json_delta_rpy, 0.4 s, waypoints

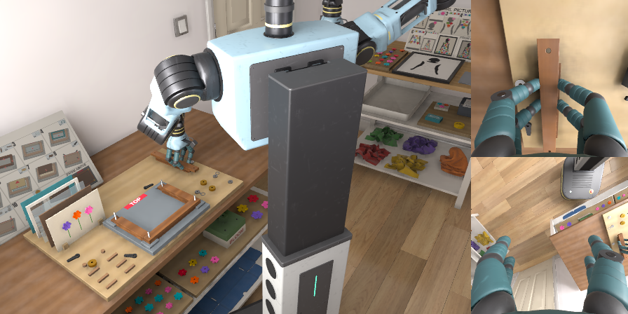R 342 -370 425, 0 0 -100, 0 100 0, 112, tips 19 -66 131, 19 66 131, -19 66 131, -19 -66 131. L 528 137 39, 0 0 -100, -48 88 0, 19, tips 19 16 130, 19 -19 130, -19 -18 131, -19 17 130. Base. Camera -734 470 904, 76 -34 -55, -43 -90 -4

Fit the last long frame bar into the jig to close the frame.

{"right": {"position": {"x": -0.2, "y": 0.1, "z": 0.1}, "rotation": {"roll": -0.1, "pitch": -0.1, "yaw": 0.0}, "thumb": {"thumb_x": 0.0, "thumb_y": 0.1, "thumb_z": 0.0}, "index": {"index_x": 0.0, "index_y": -0.1, "index_z": 0.1}, "middle": {"middle_x": 0.0, "middle_y": -0.1, "middle_z": 0.0}, "ring": {"ring_x": 0.0, "ring_y": 0.1, "ring_z": 0.0}}, "left": {"position": {"x": -6.2, "y": 9.5, "z": 64.0}, "rotation": {"roll": 0.0, "pitch": 0.0, "yaw": 4.8}, "grip": 0.03, "thumb": {"thumb_x": -0.1, "thumb_y": -28.0, "thumb_z": -15.0}, "index": {"index_x": 0.0, "index_y": 42.6, "index_z": -28.9}, "middle": {"middle_x": 0.0, "middle_y": 42.4, "middle_z": -28.9}, "ring": {"ring_x": 0.0, "ring_y": -39.0, "ring_z": -26.0}}, "base": {"forward": -0.1, "left": 0.1, "turn_left": 0.0}}
